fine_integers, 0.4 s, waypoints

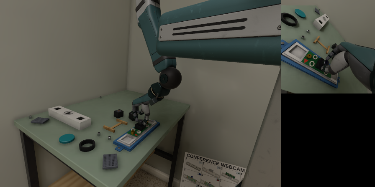R 350 60 859, 5 -9 -99, 95 30 2, 14, tips 14 26 124, 16 65 125, 6 44 70. Base. Camera -107 387 1133, 79 -55 -26, -55 -83 8
35043,6021,85856,18074,24545,-674,1430,1399,2555,12436,1567,6548,12490,615,4421,7023,0,0,0

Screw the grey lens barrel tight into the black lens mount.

34810,6245,85760,8984,24500,-2475,1117,1488,2658,12435,1567,6248,12490,615,4321,7423,-2,0,3
